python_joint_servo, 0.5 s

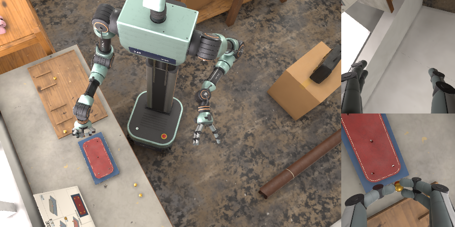R joints -1 8 95 5 -76 66, 486 -294 947, 31 -5 -95, 40 -90 18, 9, tips 0 -14 129, 12 11 130, -12 13 131. L joints -48 25 136 -58 -40 19, 386 371 1171, 90 36 -23, -43 78 -45, 126, tips 0 75 145, 12 -74 147, -12 -74 147. Torso joints 945. Base. Camera 838 210 2539, -37 -4 -93, -27 96 7
right.servo_j([-0.016, 0.142, 1.660, 0.089, -1.327, 1.146])
right.gripper.move(0.009)
right.move_thumb(0.000, -0.014, 0.129)
right.move_index(0.012, 0.011, 0.130)
right.move_middle(-0.012, 0.013, 0.131)
left.servo_j([-0.840, 0.437, 2.379, -1.017, -0.702, 0.327])
left.gripper.move(0.126)
left.move_thumb(0.000, 0.075, 0.145)
left.move_index(0.012, -0.074, 0.147)
left.move_middle(-0.012, -0.074, 0.147)
torso.move(0.945)
base.move(0.000, 0.000, 0.000)

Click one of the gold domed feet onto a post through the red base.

right.servo_j([-0.016, 0.144, 1.660, 0.092, -1.325, 1.146])
right.gripper.move(0.000)
right.move_thumb(0.000, -0.008, 0.126)
right.move_index(0.012, 0.006, 0.128)
right.move_middle(-0.012, 0.007, 0.128)
left.servo_j([-0.839, 0.434, 2.379, -1.016, -0.701, 0.323])
base.move(0.000, 0.001, 0.081)
